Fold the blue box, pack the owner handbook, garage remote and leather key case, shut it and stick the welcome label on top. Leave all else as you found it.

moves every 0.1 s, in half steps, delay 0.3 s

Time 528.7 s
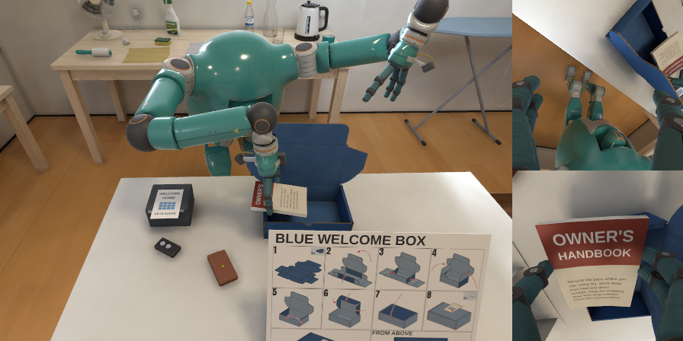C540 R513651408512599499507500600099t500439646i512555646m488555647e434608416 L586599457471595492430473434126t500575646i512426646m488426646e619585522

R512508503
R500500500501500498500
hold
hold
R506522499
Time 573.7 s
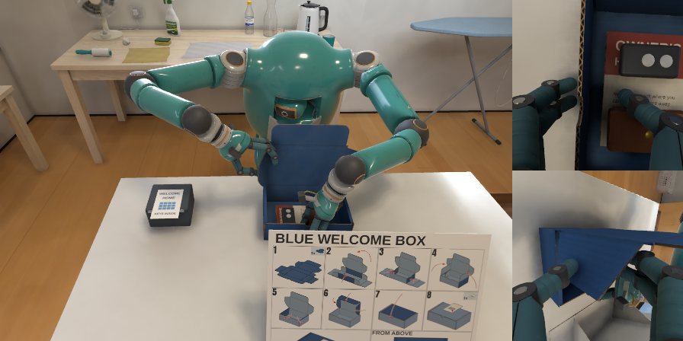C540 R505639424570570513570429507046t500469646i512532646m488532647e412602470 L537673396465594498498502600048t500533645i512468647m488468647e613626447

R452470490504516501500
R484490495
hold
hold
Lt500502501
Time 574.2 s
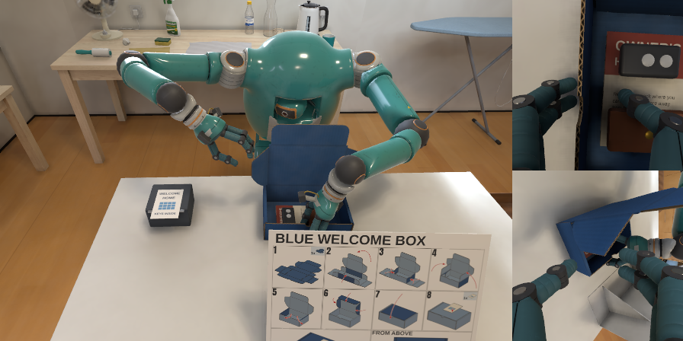C540 R489631423570571496569431480048t500467646i512532646m488532647e404594485 L537673396465594497498502600047t500533645i512468647m488468647e613626447

hold
R499504497
R499504494 Lt500503502
hold
R499502497
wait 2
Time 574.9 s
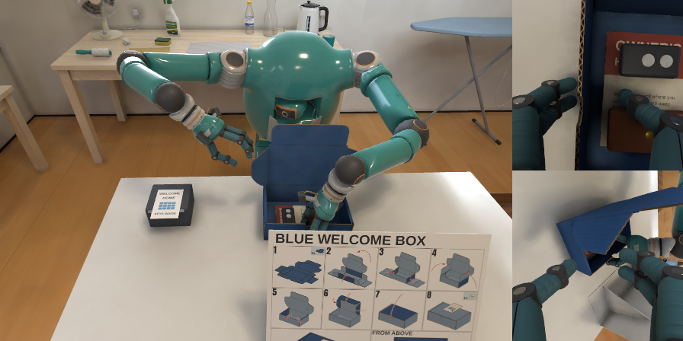C540 R489631422570571496569431480048t500467646i512532646m488532647e405594485 L537673396465594497498502600048t500533645i512468647m488468647e613626447

L501488498t500503501
R501502491503502502500 L503450499
R504506453517506511500e530510443 L511418498497500498500t500501500
R511514414533514519500e560522396 L526416500t500498499
R527524403542528523500 L553430499
R540530416543542526500 L575444501502500501500
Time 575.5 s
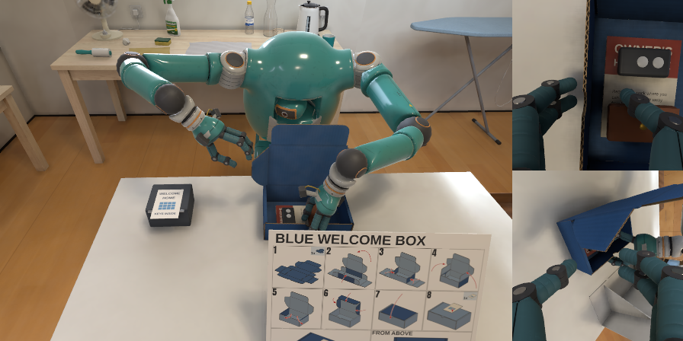C540 R489631420569572497570432478048t500467646i512532646m488532647e405594484 L537666396466594497498503600050t500535647i512468647m488468647e614623446

R550532444540556523500 L586452508504498505500
R558532469534566522500e547486457 L584452514508496510500
R563534484530570520500e541482467 L582452525518492524500
R565532492527570520500e542484468 L578452534526486536500
R571538494527570520500 L577454543532482542500
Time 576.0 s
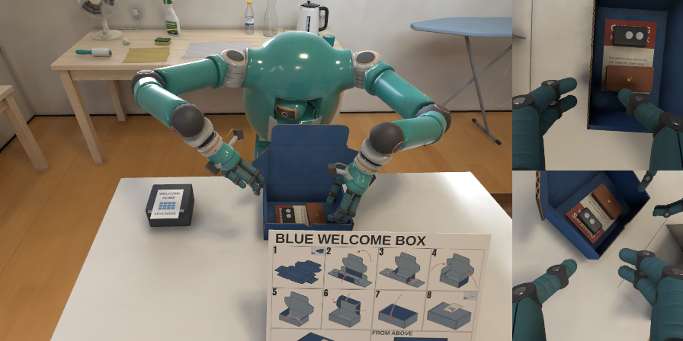C540 R498639400554584505564463432048t500467646i512532646m488532647e423598459 L555649397465593498496501600048t500533646i512468647m488468647e625614449

R578544494527568517500 L573454550536480547500
R581550496520552513500e571496460 L572456551538478551500
R583554497513534509500 L572456551540478552500
R579556499507518504500 L571456553540480552500
R573562502 L563456553537480550500
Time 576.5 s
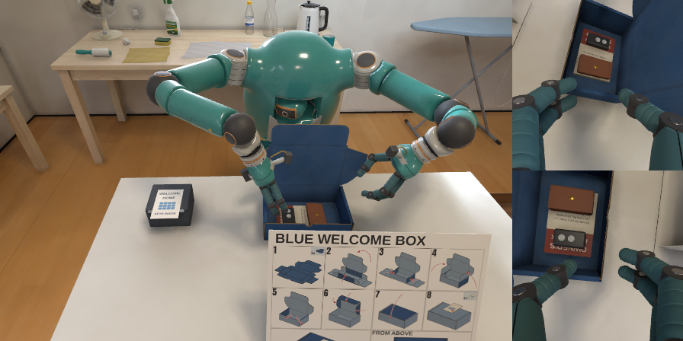C540 R516649397537593498513492401048t500467646i512532646m488532647e437595449 L575635408433573513487471595048t500533646i512468647m488468647e646616462

R547572502 L537462557534482543500
R519578500 L501470560528486535500
R503568499 L463484553515492521500
R500556500e504522498 L442496541506498509500
R498532499 L459500523
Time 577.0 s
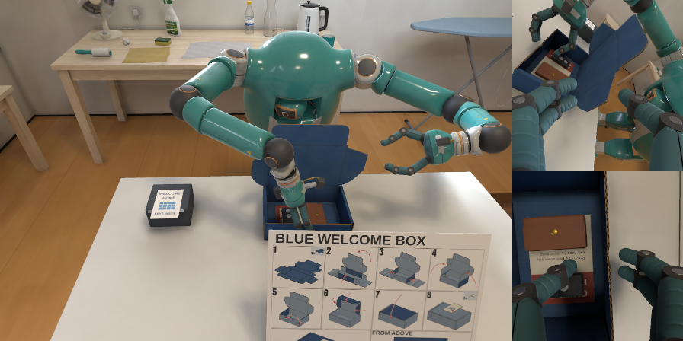C540 R534667397534594498502497400048t500467646i512532646m488532647e453601441 L589623424406532515491436576048t500533646i512468647m488468647e663623483

hold
R498508499
L499502497
hold
R500512500
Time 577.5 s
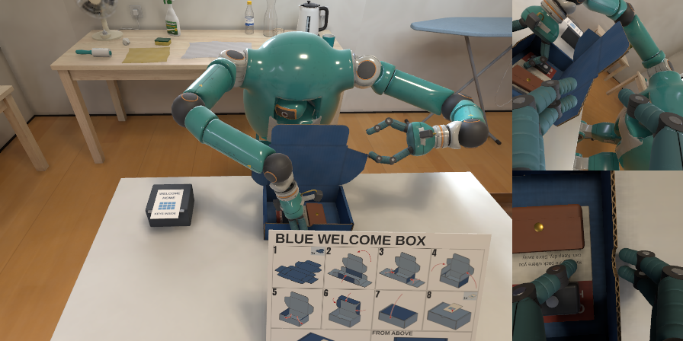C540 R534676397535594498502497400048t500467645i512532646m488532647e454606441 L581621431404525514493432573048t500533646i512468647m488468647e666625489

R500516500
R500520500
R498522499
hold
hold
R499522502t500501501 L469498496e495498490
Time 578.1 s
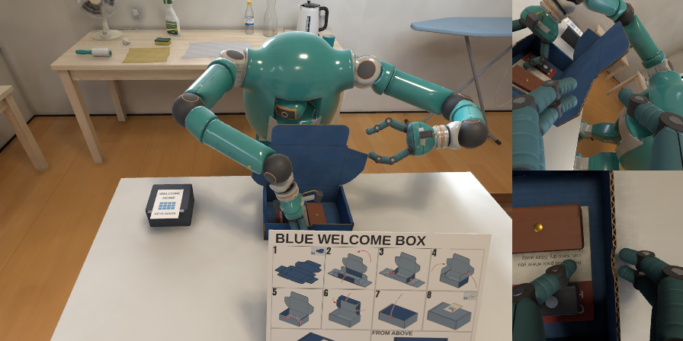C540 R534676397535594498502497400048t500467645i512532646m488532647e454606441 L580621431404525515493432573048t500533646i512468647m488468647e666625489

R499524502 L436496496500498500500e488502478
L423496498e484506473
L426496497502496501500
Rt500500502 L438496493512494500500
L455498492525494497500
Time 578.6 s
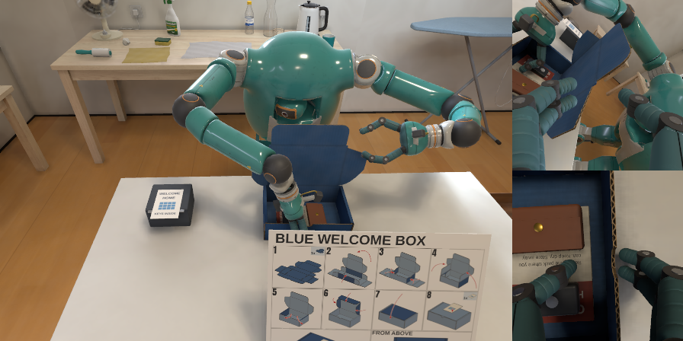C540 R534676397535594499502498400048t500467645i512532646m488532647e455606441 L574621431404525514493432573048t500533646i512468647m488468647e664625486

L478500490542492494500
L496504488552490493500
L506504487555490493500
L504506486558492492500
L504506483559494490500
